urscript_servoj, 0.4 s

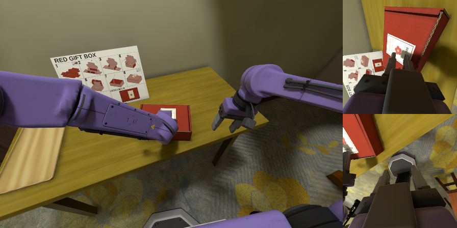R joints 165 67 28 128 -33 -91 83, 389 -252 162, 3 18 -98, -19 -96 -18, 60. L joints 143 -5 47 114 -96 -46 40, 499 -52 108, 70 -14 -70, -69 13 -71, 23. Torso joints 636. Base. Camera 128 -14 570, 66 -11 -75, -16 -99 0
servoj([2.8736, 1.1723, 0.4858, 2.2356, -0.5767, -1.5896, 1.4466]) # right
rq_move(92) # right
servoj([2.4994, -0.0914, 0.8174, 1.9897, -1.6720, -0.8095, 0.6959]) # left
rq_move(193) # left
set_torso([0.636])
set_base([0.000, 0.000, 0.0000])

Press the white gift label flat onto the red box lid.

servoj([2.8750, 1.1719, 0.4862, 2.2351, -0.5748, -1.5911, 1.4470]) # right
servoj([2.6217, 0.2029, 0.8140, 2.0786, -1.3440, -0.8024, 0.2275]) # left
rq_move(114) # left
set_base([0.000, 0.000, 0.0002])
